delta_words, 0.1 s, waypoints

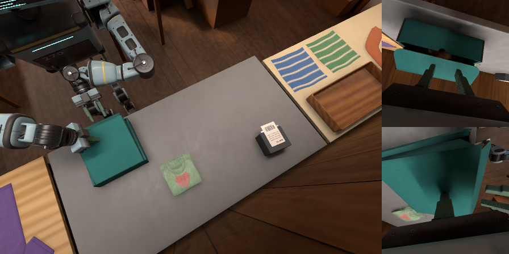R -399 808 224, 30 94 18, -50 0 87, 0. L -414 825 343, 41 52 -75, 87 2 49, 49. Base. Camera 956, 2 94 34, 100 -2 0

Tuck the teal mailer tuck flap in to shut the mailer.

R right 0 tipleft 1 open 2 L right 1 down 6 near 4 tipaway 0 B501500500
